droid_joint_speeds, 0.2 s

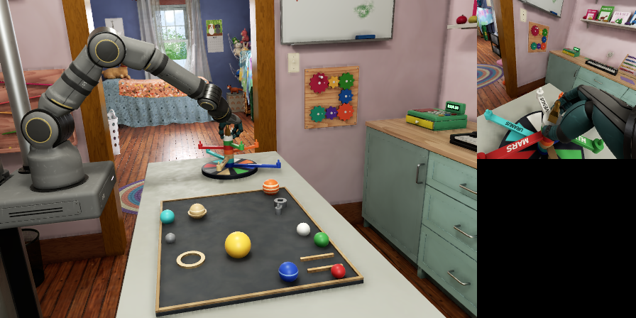R joints 9 36 23 93 -132 -27 139, 559 210 130, -17 50 -85, 95 33 0, 27, tips 12 19 104, 17 58 105, 3 59 105. Torso joints 558. Base. Camera 403 -1028 421, 14 95 -29, 99 -17 -5

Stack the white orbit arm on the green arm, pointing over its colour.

[-0.02, -0.01, -0.02, -0.01, -0.01, -0.01, 0.02, 0.75, -0.011, -0.105, 0.030, 0.002, 0.063, 0.020, -0.002, 0.039, 0.014, -0.001, 0.000, 0.000, 0.00]
